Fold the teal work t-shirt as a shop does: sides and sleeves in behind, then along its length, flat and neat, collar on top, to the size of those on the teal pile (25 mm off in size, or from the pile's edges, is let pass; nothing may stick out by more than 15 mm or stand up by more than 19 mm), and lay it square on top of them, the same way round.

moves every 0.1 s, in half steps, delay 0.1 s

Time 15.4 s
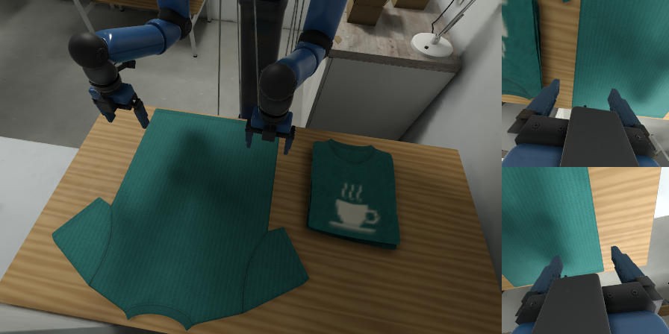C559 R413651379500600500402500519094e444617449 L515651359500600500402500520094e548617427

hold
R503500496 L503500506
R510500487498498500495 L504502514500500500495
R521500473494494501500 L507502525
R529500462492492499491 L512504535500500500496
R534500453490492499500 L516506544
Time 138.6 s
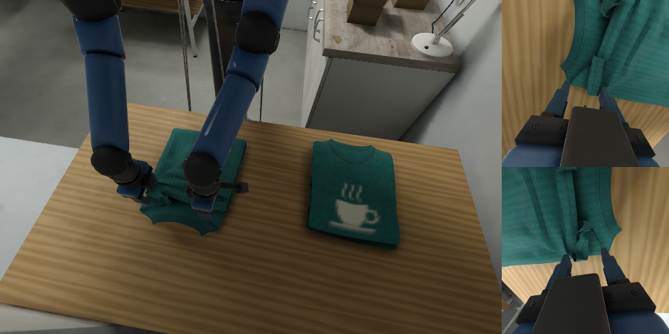C559 R428681337503599513481514403058e423569388 L474675324495600505517496598057e504589391

L503468520497500504500
L505466524497500504500
L505466526495500505500
L505466528495502505500
L506466530497502504500
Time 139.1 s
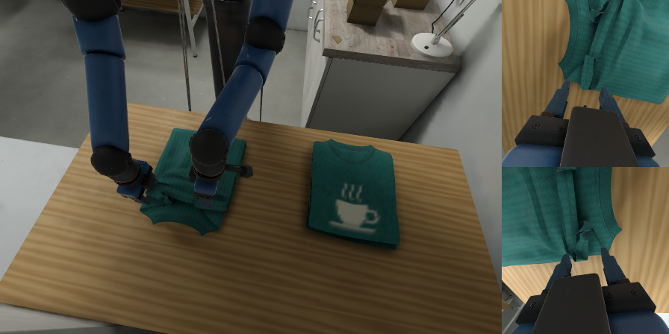C559 R428681337503599513481514403058e423569388 L475666330490599500517502598057e510598404

L508468529497500504500
L507472527499500504500
L507474523498502502500
L506476519498502502500
L504482518498500502500
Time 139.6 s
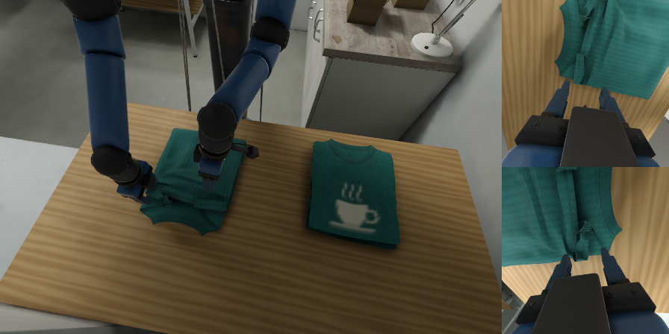C559 R428681337503599513481514403058e423569388 L477657337486599497518506598057e514602413

L504488514
L501492508
L500496502
hold
hold
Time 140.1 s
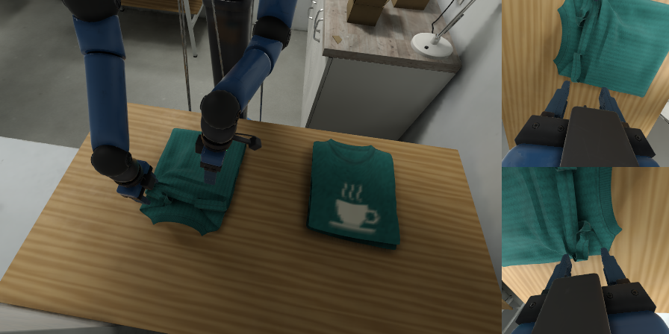C559 R428681337503599513481514403058e423569388 L477654340485599496518507598057e515603417

hold
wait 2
R501500496
R503498494498500498500
R503498494e500516512
R503496490496502499500e500520516
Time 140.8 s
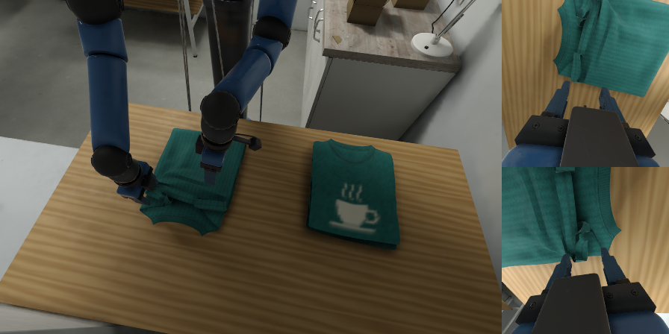C559 R428681336503599513481513403058e423572391 L477654340485599496518507598057e515603417

R503498492496502499500e499528524
R503494492496500499500e499528526
R505492493494500499500e500534530
R505488495494502497500e499536536
R506486499494502497500
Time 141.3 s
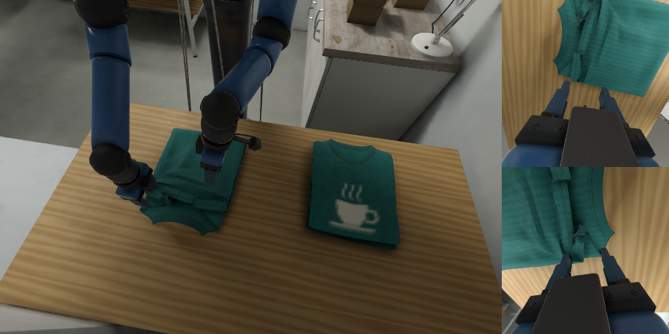C559 R429680333505600509481509402058e423580397 L477654340485599496518507598057e515603416

R506482501494500497500
R507478505494500497500
R505476509494500497500
R506474513494500499500
R504470518494500499500
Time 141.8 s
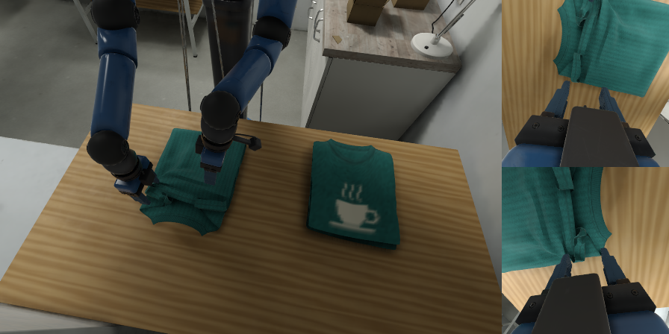C559 R431674334508600502480504402058e422590409 L477654340485599496518507598057e515603416

R505466522494500497500
R503466526494500497500
R504466528494500497500
R504466528496498497500
R504468528496498497500
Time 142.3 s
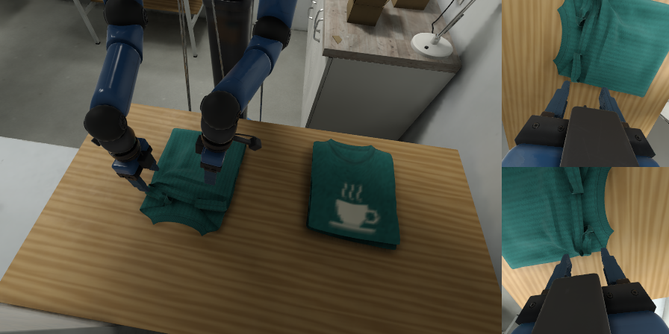C559 R432665340510599496480498402058e421598422 L477654340485599496518507598057e515603416

R502470528496500499500
R501472526496500499500
R503474524
R501478522498498498500
R500484516
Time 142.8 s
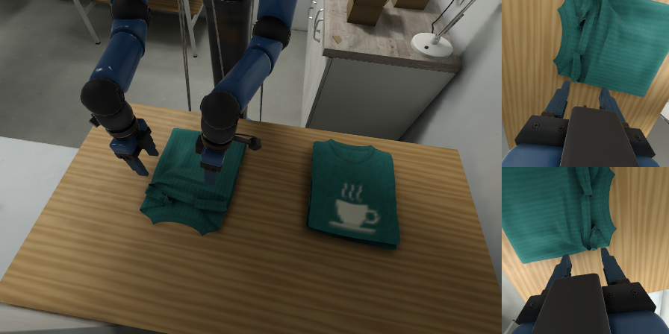C559 R432657348512599492481494402058e421602432 L477654340485599496518507598057e515603416

R501490510
R501494506500500500500
hold
hold
hold
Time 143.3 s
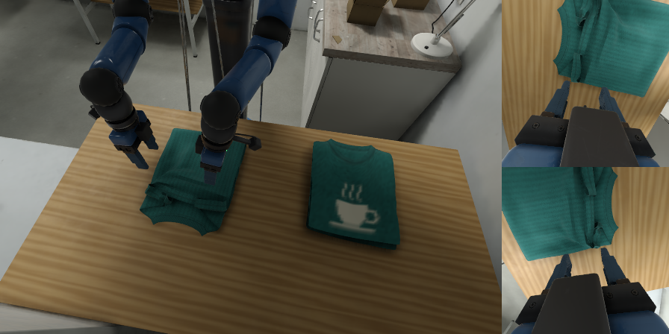C559 R432654350512599491481493402058e420603435 L477654340485599496518507598057e515603417

R500504500 L500504502
R500514500e500516500 L500514502e500516502
R500530500e500534500 L500530500e500534500
R500542500e500544500 L500542500e500544500
R500550500e500544502 L500552498e500544502
R500550500e500542502 L500550500e500542502
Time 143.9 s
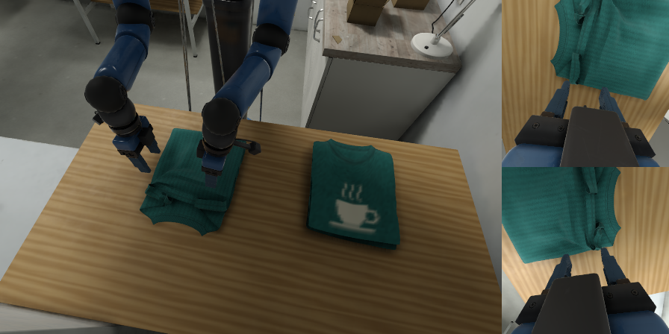C559 R432661350512599491481493402058e420609435 L477661340485599496518507598057e515609417

R500546500e500540500 L500544500e500542502
R500540500e500540500 L500538500e500540502
R500538502e500540500 L500538500e500540502
R500538500e500540502 L500538500e500540502
R500538500e500540500 L500538500e500540502
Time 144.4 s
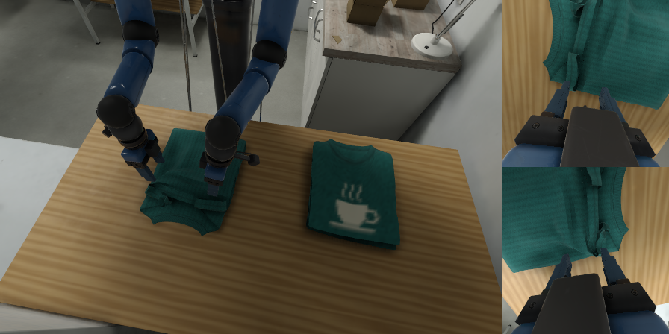C559 R432673350512599491481493402058e420621435 L477673340485599496518507598057e515621417

R500536500e500540500 L500536500e500540502
R500528500e500540500 L500530500e500540500
R500516500e500528500 L500516500e500528500
hold
hold
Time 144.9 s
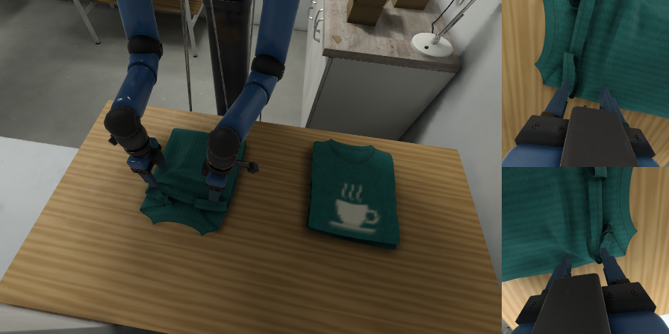C559 R432682350512599491481493402058e420631435 L477682340485599496518507598057e515631417

hold
hold
R500502502500500500489 L500502502500502500489
R501506504502500504500 L501506504500502498500
R501508506505500505477 L503510506501500494477
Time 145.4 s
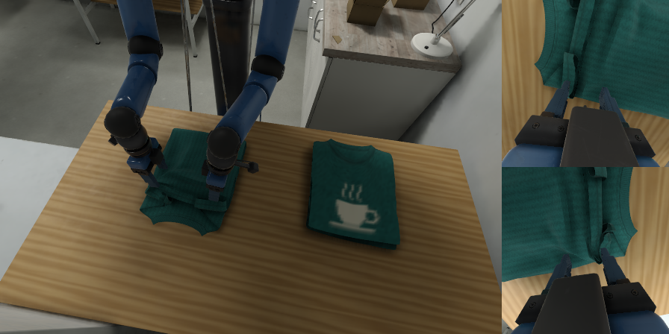C559 R432682350512599491481493402058e420631435 L477682340485599496519507598057e515631417

R501510506505500505500 L505512505503500492500
R501512508505502505487 L504510503503500492471
R501512508505502507500 L504510503501500492500
R501512508505500507488 L505512505501500492488
R501510508505500505500 L503512508503500492500
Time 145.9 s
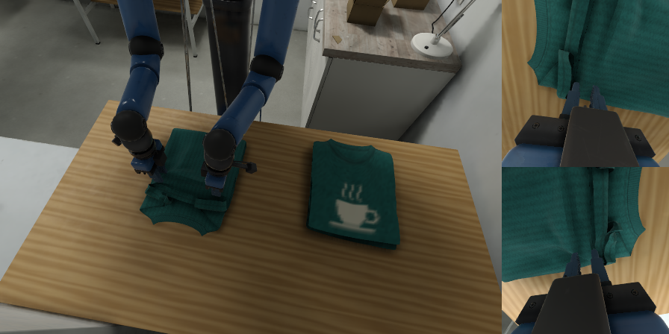C559 R433685352507600495481496402023e421631434 L478685341492600498520504598023e514631416

R501510508505500505489 L503510506501500492489
R501512508505500507500 L503512506501500494500
R501514506505500507500 L505514505503500494500
R501518504504500503500 L502518502503500496500
R500522502506500499500 L500522502506500497500
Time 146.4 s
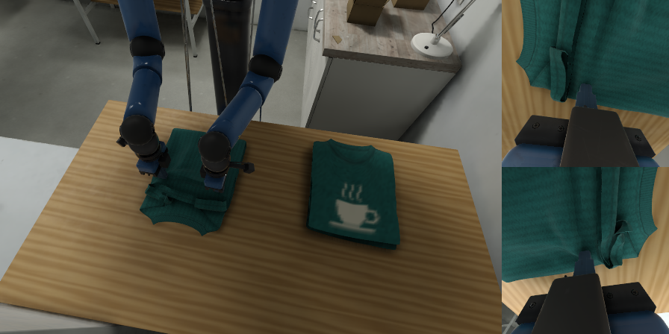C559 R433688354500600500481500402000e423630433 L479688343499600500520500598000e513630416

R500520500 L500522502
R500516500 L500516500
R500512500 L500510500
R500508500500500500510 L500506500500500500510
R500502500500500500509 L500504498500500500509
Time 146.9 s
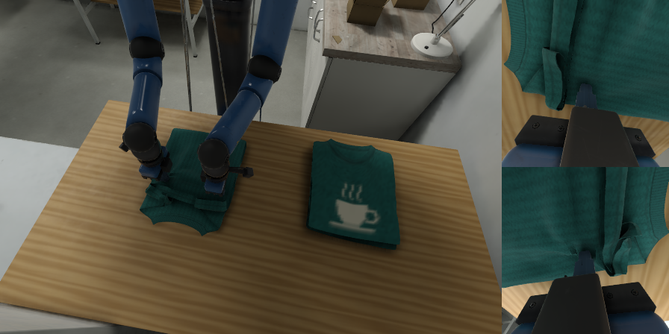C559 R433693354501600503481503402000e423630432 L479693343500600502520497598000e512630414

R500502498500500500517 L499502496500500500517
R499502494 L499500494
R497502490500500500525 L499500492500500500521
R497502490 L499502490
R499500490500500500526 L499502490500500500520
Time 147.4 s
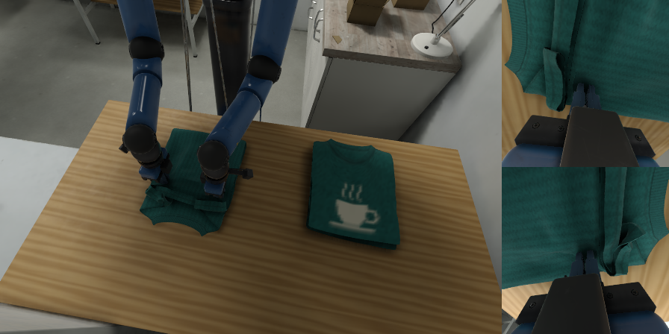C559 R433694353501600503481503402008e423629431 L479694342500600503520497598013e512629413

R499500490 L499500490
R497502490500500500510 L497500490500500500509
R497502490 L497502488
R499502490500500500509 L499502490498500500509
R499502490 L499502490
